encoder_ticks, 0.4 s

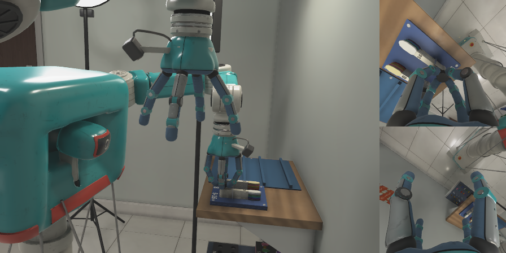R joints 117 56 -74 100 121 -99 -17, 405 -141 257, 0 0 -100, 0 100 0, 126, tips 0 -73 123, 72 0 123, 0 72 123, -72 0 123. L joints 89 56 -77 116 -86 84 -7, 408 166 46, 1 0 -100, 7 -100 0, 18, tips 0 15 123, 16 0 124, 0 -16 122, -16 0 123. Torso joints 340. Base. Camera 546 -604 355, -28 94 -21, 96 29 3
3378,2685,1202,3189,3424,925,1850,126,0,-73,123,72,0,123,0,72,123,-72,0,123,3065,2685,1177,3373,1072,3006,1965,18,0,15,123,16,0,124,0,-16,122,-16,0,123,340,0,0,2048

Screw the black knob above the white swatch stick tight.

3378,2685,1202,3188,3424,925,1849,126,0,-73,123,72,0,123,0,72,123,-72,0,123,3046,2680,1200,3371,1064,3023,1348,4,0,8,119,3,0,118,0,-8,119,-4,0,118,340,0,0,2048
